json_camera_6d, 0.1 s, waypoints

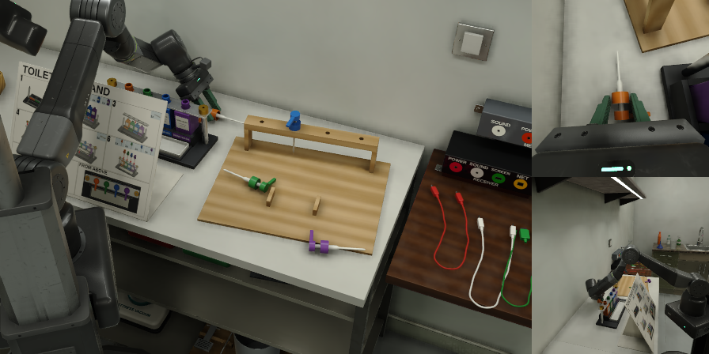R -152 -185 2024, 50 77 39, -42 61 -67, 36. Base. Camera 2095, 1 -74 -67
{"arm": {"position": [-0.152, -0.185, 2.024], "rotation": [0.759, -0.169, -0.629, -0.420, 0.610, -0.671], "gripper": 0.036}, "base": [0.000, 0.000, 0.000]}

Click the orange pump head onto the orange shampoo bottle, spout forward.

{"arm": {"position": [-0.153, -0.185, 2.024], "rotation": [0.759, -0.174, -0.628, -0.419, 0.608, -0.674], "gripper": 0.036}, "base": [0.000, 0.000, -0.001]}
